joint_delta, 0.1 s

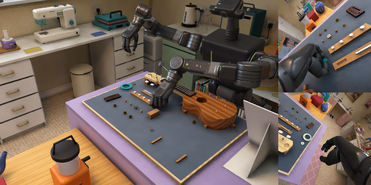R joints 125 82 -76 114 -91 92 -148, 423 -386 179, 0 0 -100, 100 0 0, 20, tips 15 29 125, 24 64 126, 6 64 125, -10 40 66, -21 39 60. L joints 114 13 -100 97 66 -78 89, 534 -36 16, 0 0 -100, -100 0 0, 13, tips 17 -28 106, 18 -67 107, 6 -44 75, -10 -40 66, -22 -39 60. Torso joints 165. Base. Camera 1246 668 686, -55 -66 -51, -77 64 -1

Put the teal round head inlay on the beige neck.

R500500500500500500500499t500500500i500500500m500500500r500500500l500500500 L500500500500500500500496t500496500i500504500m499500500r500499500l500500500
